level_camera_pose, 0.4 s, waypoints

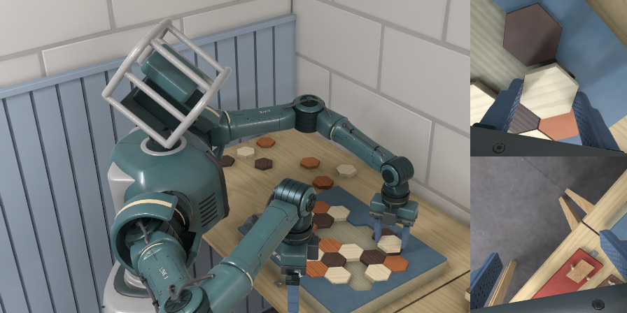R 79 889 1005, 0 100 0, 12 0 99, 110. L 356 1072 1374, 0 100 1, 89 0 -46, 57. Base. Camera 1153, -2 51 86, 100 4 0
R520722501500600500512500599110 L589768593500600501589500454057 B500500500

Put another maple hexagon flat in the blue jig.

L589772594500600501589500455047
